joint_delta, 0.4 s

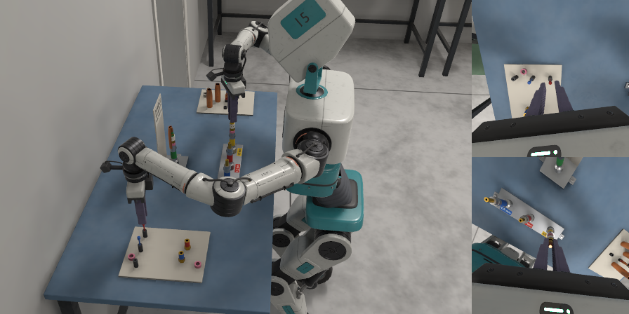R joints 109 32 -82 115 -68 99 -124, 346 -95 1015, 0 0 -100, 50 -87 0, 11. L joints 97 52 -88 73 -88 98 -144, 539 387 938, 0 0 -100, 26 -97 0, 24. Torso joints 305. Base. Camera 78 1370 2008, 13 -77 -62, -98 -18 1

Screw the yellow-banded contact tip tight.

R552507442502526457976489 B500500500
